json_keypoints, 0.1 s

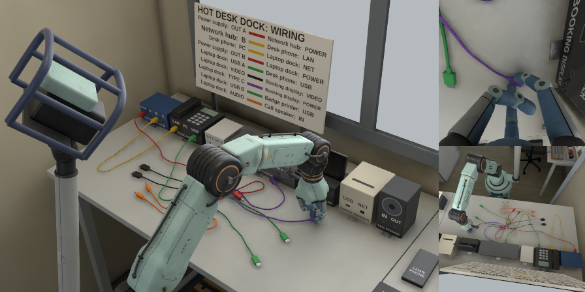R 572 -95 17, 2 -1 -100, 77 -63 2, 21, tips 0 29 102, 11 6 148, -13 7 148. Base. Camera -501 -759 1179, 59 56 -58, 65 -76 -7
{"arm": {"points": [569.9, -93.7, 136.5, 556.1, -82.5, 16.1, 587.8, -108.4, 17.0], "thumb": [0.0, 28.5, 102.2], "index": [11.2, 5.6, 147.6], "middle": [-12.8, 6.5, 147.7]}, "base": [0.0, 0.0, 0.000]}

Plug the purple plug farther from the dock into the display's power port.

{"arm": {"points": [569.9, -93.6, 135.5, 561.7, -87.0, 15.3, 582.0, -103.6, 15.8], "thumb": [0.0, 28.4, 101.7], "index": [0.1, 3.9, 142.2], "middle": [-1.9, 5.6, 141.2]}, "base": [0.0, 0.1, 0.000]}
